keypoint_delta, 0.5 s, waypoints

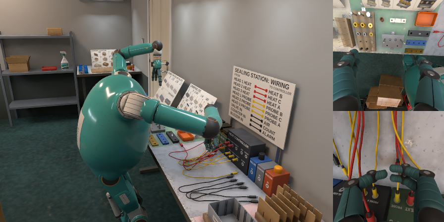R 263 691 1244, 7 98 -21, -32 22 92, 3, tips 0 -11 129, 12 10 131, -12 10 131. L -59 397 1692, 0 100 0, 31 0 -95, 126, tips 0 75 145, 12 -74 147, -12 -74 147. Base. Camera 733, 0 34 94, 100 -1 0

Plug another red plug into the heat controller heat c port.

R507524478506497490498502510t500492500i500506500m500507500 L500500500
